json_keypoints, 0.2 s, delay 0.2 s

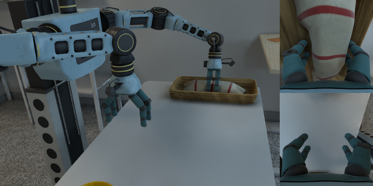R 382 -268 176, 0 0 -100, -100 1 0, 91, tips 19 -53 131, 19 54 131, -19 54 131, -19 -54 131. L 560 320 39, 1 -28 -96, 3 -96 28, 99, tips 18 58 131, 19 -57 132, -19 -57 132, -19 58 132. Base. Camera 670 -853 530, -35 85 -40, 93 35 -9
{"right": {"points": [382.3, -268.5, 296.3, 437.6, -269.2, 176.1, 326.4, -267.6, 176.5], "thumb": [18.6, -53.5, 131.3], "index": [18.6, 54.0, 131.2], "middle": [-18.6, 53.6, 131.3], "ring": [-18.6, -53.7, 131.2]}, "left": {"points": [558.8, 352.9, 154.5, 561.5, 262.6, 55.6, 558.0, 376.7, 22.8], "thumb": [18.4, 58.3, 131.5], "index": [18.6, -56.7, 132.0], "middle": [-18.6, -57.1, 131.7], "ring": [-18.6, 57.8, 131.8]}, "base": [0.0, 0.0, 0.000]}

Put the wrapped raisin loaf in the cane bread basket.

{"right": {"points": [382.3, -268.7, 296.3, 437.6, -269.4, 176.1, 326.2, -267.8, 176.4], "thumb": [18.6, -53.7, 131.2], "index": [18.6, 54.5, 130.9], "middle": [-18.6, 54.0, 131.2], "ring": [-18.6, -54.1, 131.1]}, "left": {"points": [558.5, 352.7, 165.9, 561.3, 259.6, 67.9, 557.8, 379.4, 33.3], "thumb": [18.4, 60.6, 130.8], "index": [18.6, -60.9, 131.0], "middle": [-18.6, -60.4, 131.1], "ring": [-18.6, 59.8, 130.7]}, "base": [0.1, -0.2, 0.000]}
